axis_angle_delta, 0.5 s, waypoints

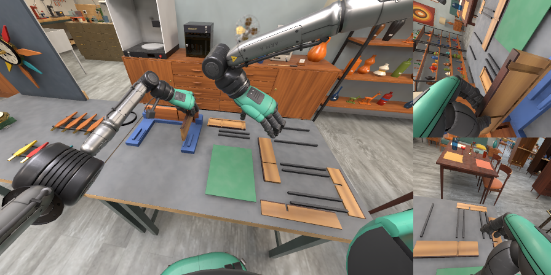R 429 -240 237, 22 -28 -94, -68 -73 6, 88, tips 15 -6 125, 20 95 127, 4 99 126, -13 100 122, -28 99 105. L 658 -41 135, 50 -20 -84, 33 94 -3, 4, tips 14 -36 124, 23 -55 126, 6 -55 124, -10 -43 56, -20 -37 57. Base. Head -10 40. Camera 118 -15 507, 70 -14 -70, -18 -98 1

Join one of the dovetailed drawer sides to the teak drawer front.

right position: 0.0 0.0 0.0; thumb: 0.0 -0.1 0.0; index: 0.1 0.4 -0.2; middle: 0.0 0.0 0.0; ring: 0.0 0.1 0.0; little: 0.0 0.0 0.0
left position: -0.1 0.0 -0.4; gripper: 0.0; thumb: 0.4 -3.2 -1.5; index: -0.3 1.9 -0.9; middle: -0.1 1.6 -0.9; ring: 0.0 0.0 0.0; little: 0.1 0.0 0.0
base: 0.0 0.0 0.0
